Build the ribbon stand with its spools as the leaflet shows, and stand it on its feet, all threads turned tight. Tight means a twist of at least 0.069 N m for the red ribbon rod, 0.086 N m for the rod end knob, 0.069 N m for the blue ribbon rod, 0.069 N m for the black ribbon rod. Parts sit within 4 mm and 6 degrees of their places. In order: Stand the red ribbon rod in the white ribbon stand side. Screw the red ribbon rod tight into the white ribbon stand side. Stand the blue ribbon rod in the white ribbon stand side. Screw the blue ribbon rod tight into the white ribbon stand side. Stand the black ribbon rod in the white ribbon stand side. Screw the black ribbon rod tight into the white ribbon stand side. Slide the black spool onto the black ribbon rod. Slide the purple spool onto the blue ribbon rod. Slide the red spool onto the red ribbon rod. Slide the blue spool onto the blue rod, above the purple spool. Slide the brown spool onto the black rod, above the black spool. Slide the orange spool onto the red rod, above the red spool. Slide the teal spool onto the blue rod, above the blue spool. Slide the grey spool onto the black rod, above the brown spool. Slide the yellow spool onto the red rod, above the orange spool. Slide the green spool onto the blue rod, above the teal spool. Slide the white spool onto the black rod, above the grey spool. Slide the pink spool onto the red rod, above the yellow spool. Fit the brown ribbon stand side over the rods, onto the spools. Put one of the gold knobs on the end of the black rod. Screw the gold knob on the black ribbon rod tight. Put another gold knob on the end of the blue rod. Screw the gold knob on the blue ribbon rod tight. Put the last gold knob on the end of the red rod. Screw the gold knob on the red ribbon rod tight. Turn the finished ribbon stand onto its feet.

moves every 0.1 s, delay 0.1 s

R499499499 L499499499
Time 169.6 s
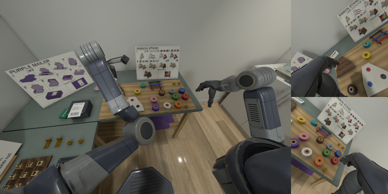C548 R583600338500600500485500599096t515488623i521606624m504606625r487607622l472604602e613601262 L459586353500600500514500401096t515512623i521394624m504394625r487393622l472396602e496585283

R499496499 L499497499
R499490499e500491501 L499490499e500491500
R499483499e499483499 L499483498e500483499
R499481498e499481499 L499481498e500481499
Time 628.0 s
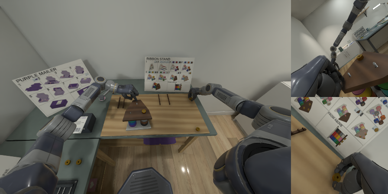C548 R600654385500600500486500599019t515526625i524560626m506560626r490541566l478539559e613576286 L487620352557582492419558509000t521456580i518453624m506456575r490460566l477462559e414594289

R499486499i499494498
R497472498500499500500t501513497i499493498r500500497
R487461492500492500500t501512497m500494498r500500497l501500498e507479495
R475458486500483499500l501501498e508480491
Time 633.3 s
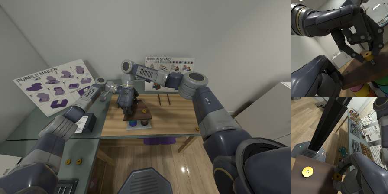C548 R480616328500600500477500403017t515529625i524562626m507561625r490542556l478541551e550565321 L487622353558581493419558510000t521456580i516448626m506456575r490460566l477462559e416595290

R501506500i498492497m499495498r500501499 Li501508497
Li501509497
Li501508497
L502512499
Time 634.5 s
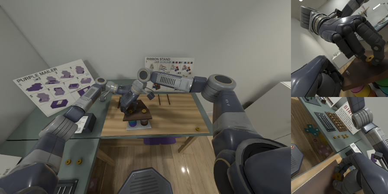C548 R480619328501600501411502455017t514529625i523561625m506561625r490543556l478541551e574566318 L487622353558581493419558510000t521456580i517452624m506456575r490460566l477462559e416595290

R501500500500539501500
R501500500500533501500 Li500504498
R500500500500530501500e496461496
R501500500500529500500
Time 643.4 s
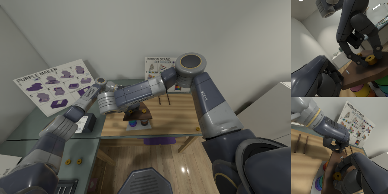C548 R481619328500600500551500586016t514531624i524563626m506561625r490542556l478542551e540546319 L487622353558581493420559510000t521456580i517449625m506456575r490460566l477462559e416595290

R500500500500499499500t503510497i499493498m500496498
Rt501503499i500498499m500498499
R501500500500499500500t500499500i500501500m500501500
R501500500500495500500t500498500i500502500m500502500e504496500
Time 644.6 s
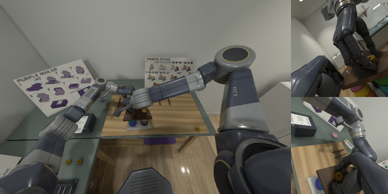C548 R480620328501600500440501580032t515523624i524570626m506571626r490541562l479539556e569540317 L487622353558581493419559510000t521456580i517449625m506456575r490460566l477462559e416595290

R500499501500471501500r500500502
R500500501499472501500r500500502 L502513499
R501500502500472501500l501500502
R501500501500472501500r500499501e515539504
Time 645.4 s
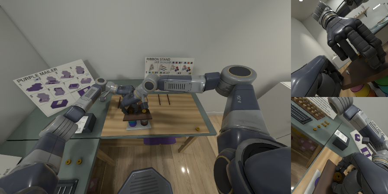C547 R480620328500600500400500496032t515523624i524570626m506571626r490540566l479539560e581555316 L487623353558581493420559510000t521456580i517449625m506456575r490460566l477462559e416595290

R500500501500454499500e472523509
R501501501500449499500
R500501500500445500500e448507511
R500501500500443500500
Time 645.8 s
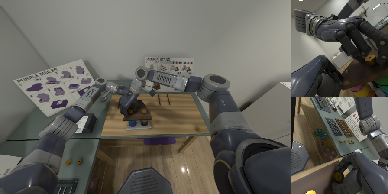C548 R481620328501600500421501439032t515523624i524570626m506571626r490540566l479539560e570567319 L487623353558581493420559510000t521456580i517449625m506456575r490460566l477462559e416595290

R500499500500450500500e446494504
R500499500500472499500
R501500501501491499500
hold
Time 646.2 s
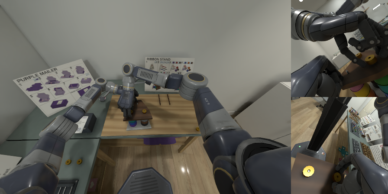C548 R481619328500600499477499403032t515523624i524570626m506571626r490540566l479539560e551566321 L487623353558581493420559510000t521456580i517449625m506456575r490460566l477462559e417595290

Li500503499
hold
hold
hold
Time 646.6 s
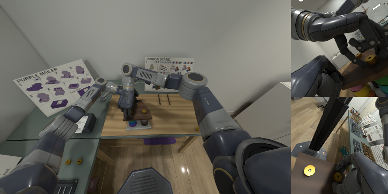C548 R481620328500600500478500403032t515523624i524570626m506571626r490540566l479539560e550565321 L487623353558581493420559510000t521456580i517449625m506456575r490460566l477462559e416595290

R501500501
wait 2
Rt500502500i500497500m500498500
R501500500500501500500t500505500i500494500m500495500
Ri500494500m500495500 Li500504499
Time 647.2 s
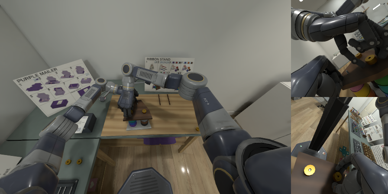C548 R481620328500600500477500403032t515523624i524570626m506570626r490540566l479539560e550565321 L487623353558581493420559510000t521456580i517449625m506456575r490460566l477462559e416595290

R501500500500501500500t500504500i500494500m500495500
Rt500504500i500494500m500495500 Li501505498
R501500500500501500500t500504500i500494500m500495500 Li501506497
Rt500499500i500498499m500494500 Li501506497
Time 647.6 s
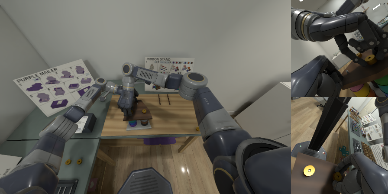C548 R481620328501600500476500403021t515528624i524563626m506565626r490540566l479539560e550565321 L487623353558581493420559510000t521456580i516448626m506456575r490460566l477462559e416595290

R501500500500505501500t500502499i500496499m500499499 Li501507497
R501500501500523501500t501508498i499495498m500497498r500500499l500500499 Li501509497
R502500501500543500500t501512497i499494498m500497498r500500497l500500497e545504497 Li502510497
R502500501500553500500i498493498l501500497e555498493 Li502511497
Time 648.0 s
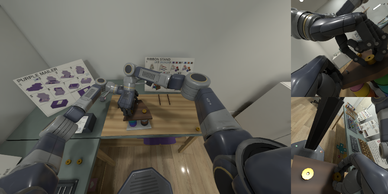C548 R481620328500600500461500408018t515528624i524561626m506561625r490540566l479539559e556566321 L487623353559581493420559510000t521456580i516446626m506456575r490460566l477462559e417595290

R502500500501555501500t501511497m500496498r500500497 Li502511496
R501500500501551501500t502512497i498492498m500495498r500500497l501501498e543488489 L503512498i502511496
R501500500500547501500i498491497l500500498e531471490 Li502511496
R501500500500542501500r500500497l500500498e519461492 Li502512496
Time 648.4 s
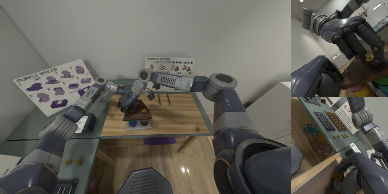C548 R480620328501600501407501463017t514530624i524561626m506561625r490540562l479540556e576564318 L487623353559581493420559509000t521456580i517448625m506456575r490460566l477462559e416595290

R501500500500534500500t503512497r500501497l500500498
R501500500500529500500l500501498e496459495
R501500500500528500500r500501497l500501498
R501500500500527500500t502511497m500496498l500501498e489472497 Li502512496
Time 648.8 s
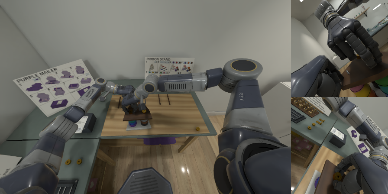C548 R480619328501600500402501517016t514530624i524561626m506561625r490541559l479540553e580546315 L487622353559581493420559509000t521456580i517449626m506456575r490460566l477462559e416595290

R501500499500528500500t502512497m500495498r500501498e490486500 Li502513495
R501500499500529500500t502510497i499492497m500496498l500501499 Li502514494
R501500500500529500500t503512497m500495498r500501499
R500500500500532500500i498491497r500501499 Li502512495
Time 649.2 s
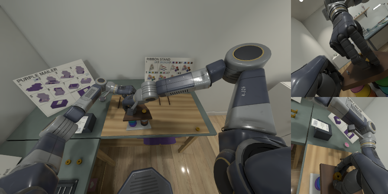C548 R480620328500600500417500556016t514530624i524561626m506562625r490542556l478541551e575537314 L487622353558581493420559510000t521456580i517452624m506456575r490460566l477462559e416595290

R500500500500540500500e470502508
R500500500500546500500
R500500500500551499500e450504507
R500499500500555499500 L498514496
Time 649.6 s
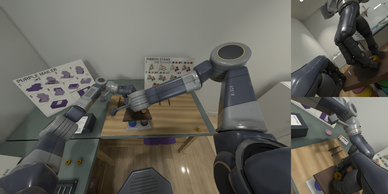C548 R480620328500600500461500592016t516530624i524562626m506561625r490543556l478542551e562539317 L487622353558581493420559509000t521456580i525455624m506456575r490460566l477462559e416595290

R499499500501557499500e445510501 L498513496
R500500500501553499500
R500499500501533499500
Li494508496
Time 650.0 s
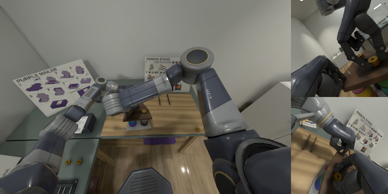C548 R480620328500600500542500591016t515530624i524561626m506561625r490543556l478542551e541543318 L488622353558581493420559509000t521456580i525456624m506456575r490460566l477462559e416595290

R500499500500502500500t502511497i499492498m500497499 Li494508496
Rt502509498i499493498 Li494508496
Rt501507498i499495498m500498499 Li495508496
R500500500500499500500t500502499i499498499m500499499 Li495507496
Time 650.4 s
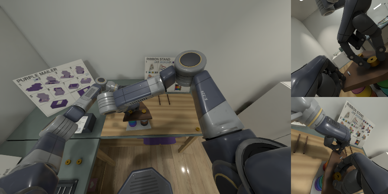C548 R480619328500600501551499586017t515530624i524561626m506561625r490543556l478542551e538544318 L487622353558581493419559509000t521456580i524455624m506456575r490460566l477462559e416595290

Rt500499500i500501500m500501500
R500500500500499500500t500498500i500502500m500502500 Li497508496
R501500500500495500500t500497500i500503500m500503500 Li501509496
R501500501499476500500t500496500i499504500m500504500e517490500 Li500508497
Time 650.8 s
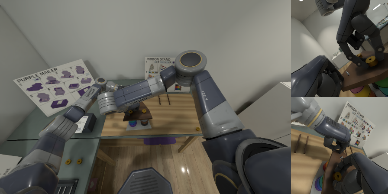C547 R481620328500600501550499587020t515528624i524563626m506563625r490543556l478542551e539544319 L487622353558581493419559509000t521456580i517452625m506456575r490460566l477462559e416595290

R501500501499456500500t500496500i499507500m500507500r500500503l501498502
R502500500500447500500r500499504l500499503e549488500
R502500499500444500500m500503500r500498507l501498506e553489496 Li501511495
R501501499499446500500i500501500r500499504
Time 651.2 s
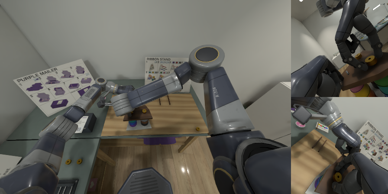C547 R481619329501600500497500600031t514524624i523569626m506570625r490542558l478540553e552540319 L487622352558581493420559510000t521456580i517451625m506456575r490460566l477462559e416595290

R501500500499449501500r500500504l500500503e548497491 Li501511496
R501500500499457501500r500500502l500500502e535493490
R501500500500466501500r500500502l500500502e520490491 Li502511495
R500500501500471501500r500500502 Li501510496
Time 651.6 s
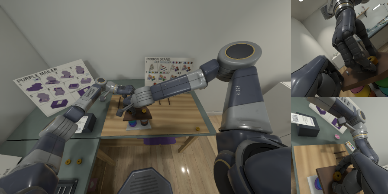C547 R481620328501600500429501571032t514523624i523570626m506570625r490541564l478540558e571537315 L487622352558581492420559510000t521456580i517452625m506456575r490460566l477462559e416595290

R500500501499473501500r500500502
R500500501500473501500r500499501e516522502 Li502511495
R500500501500472501500e518541505 Li501510496
R501500501500471500500
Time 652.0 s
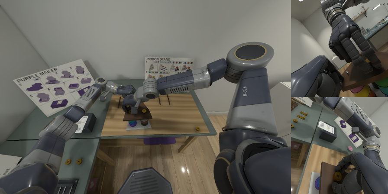C547 R480620328500600500406500535032t514523624i523570626m506570625r490541566l479539559e577539314 L487622353558581493420559510000t521456580i517453624m506456575r490460566l477462559e416595290

R501500500500471500500
R500500500500467500500
R500501500500460499500
R500501500500454499500e474526509
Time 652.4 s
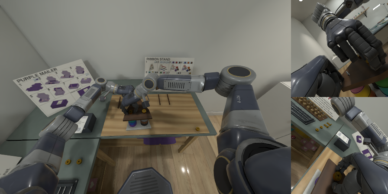C547 R481619329500600500400500490032t514523624i523570626m506570625r490540566l479539559e580558316 L487622353558581493419558510000t521456580i517453624m506456575r490460566l477462559e416595290

R500501500500449500500 Li501508496
R499500500500445500500e449506511
R499500500500444500500
R500500501500449500500 Li501510496
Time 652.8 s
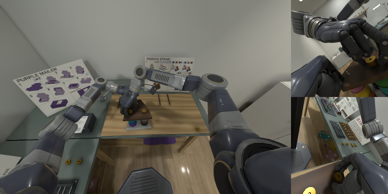C548 R481619328500600500434500424032t514523624i523570626m506570625r490540566l479539559e565566320 L487622352558581493419558510000t521456580i517452624m506456575r490460566l477462559e416595290

R501501500501469499500e466497501
R501500501 Li502512495
Li501511496
R502500501500500500500
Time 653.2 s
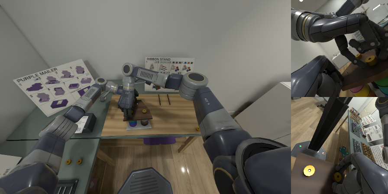C548 R481620328500600500477500403032t514523624i523570626m506570625r490540566l479539559e551565322 L487622352558581492420559510000t521456580i517451625m506456575r490460566l477462559e416595290

Li502511496
Li501510496
Rt501505500i500494500m500495500
hold
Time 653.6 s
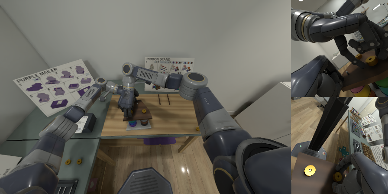C548 R481619328500600500477500403032t514523624i523570626m506570625r490540566l479539559e550565322 L487622352558581493420559510000t521456580i517453624m506456575r490460566l477462559e416595290

R500500500500501499500i500493499m500495500
Rt500504500i500493499m500495500 Li501509497
R500500500500501500500t500504500i500494500m500495500
Rt500499500i500501500m500495500
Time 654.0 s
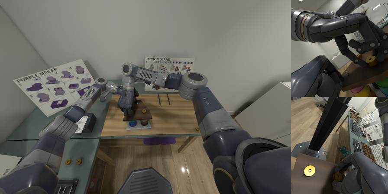C548 R480619328501600500477500403021t515528624i524563625m506564625r490540566l479539559e550565322 L487622352558581493420559510000t521456580i517453624m506456575r490460566l477462559e416595290

Rt500502499i500499499m500499499
R501501501500501500500t500508498i499497498m500498498r500500499l500500499
R501501501500506500500t501513497i499494499m500496498r500500497l501500497
R500501500501525500500t500509498i499496499e528501499
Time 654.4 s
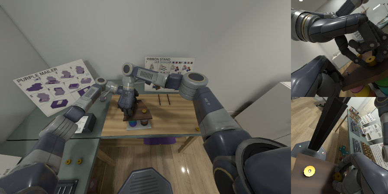C547 R481620328501600500474500403018t515529624i524562625m506563625r490540565l479539559e550565322 L487622352558581493420559510000t521456580i517452625m506456575r490460566l477462559e416595290

R500500500501544500500r500500497
R501500501500553501500t500509498r500500497l500500498e554499493
R501500501500555501500t501510498i499495499m500495498l500500498
R501500500500552501500t501511497r500500497l500500498e543483489
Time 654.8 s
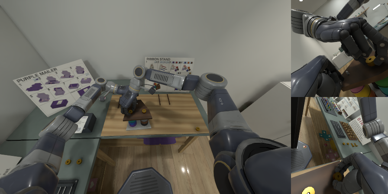C548 R480620328501600500420501440017t515530624i523562625m506563625r491540561l479540555e567565320 L487622352558581493420559510000t521456580i517452625m506456575r490460566l477462559e416595290

R500500501500547501500i499494498m500494497r500500497l500501498e530467490 Li501510496
R500500501500541501500t501512496l500501498
R500500500500533500500r499501498l500501498
R501500501500529500500e493459495
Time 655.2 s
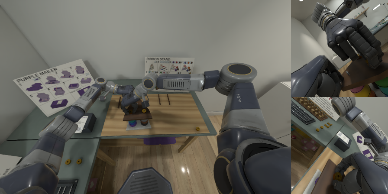C547 R480619328501600500400501502017t515530624i523561625m506562625r491540558l479540553e580553316 L487622353558581493420559510000t521456580i517452625m506456575r490460566l477462559e416595290

R500500501501528500500
R501500500500527500500t501511497r500501499l500501499e487471496
R501500500500527500500e494497501
R501500501500528500500 L501512500
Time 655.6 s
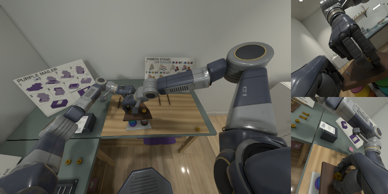C547 R481620328501600500407501538017t515530624i523561625m506563625r490541557l478541552e576537314 L487622353558581493420559510000t521456580i517452625m506456575r490460566l477462559e416595290

R501500501500528501500r500502499
R500500500500530500500
R500500500500538500500
R500500501500545500500e461505509
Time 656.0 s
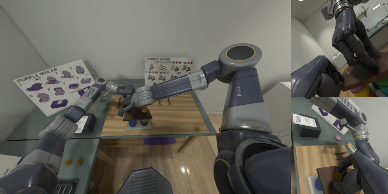C547 R480620328501600500432500573017t515530624i523562625m506563625r490543556l478542551e571538316 L487622353558581493420559510000t521456580i517452625m506456575r490460566l477462559e416595290

R500500501500551500500
R501500501501555500500e445507505
R501500501501557499500
R501500500500554499500e452513499
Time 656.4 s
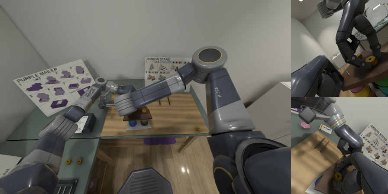C547 R480620329500600501510500599017t515530624i523561625m506562625r490543556l478542551e552541319 L487622353558581493420559510000t521456580i517452625m506456575r490460566l477462559e416595290

R501500500500535499500
R501500500500513500500
hold
hold
